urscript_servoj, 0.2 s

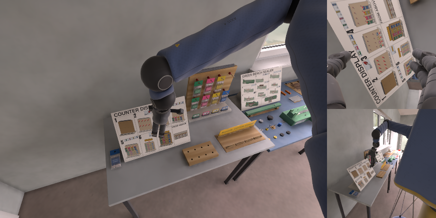R joints 108 21 -108 137 -81 -22 38, 606 -32 1066, 46 2 -89, -87 22 -45, 131, tips 0 -77 176, 15 76 178, -15 76 178. Torso joints 777. Base. Camera 139 -11 1596, 71 -5 -71, -8 -100 0
servoj([1.8836, 0.3681, -1.8871, 2.3882, -1.4135, -0.3910, 0.6583])
rq_move(36)
set_thumb([0.000, -0.077, 0.176])
set_index([0.015, 0.076, 0.178])
set_middle([-0.015, 0.076, 0.178])
set_torso([0.777])
set_base([0.000, 0.000, 0.0000])

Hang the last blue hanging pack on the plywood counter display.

servoj([1.8893, 0.2448, -1.8437, 2.3207, -1.4091, -0.2052, 0.5891])
rq_move(35)
set_thumb([0.000, -0.078, 0.177])
set_index([0.015, 0.077, 0.178])
set_torso([0.776])
set_base([0.000, 0.000, 0.0001])
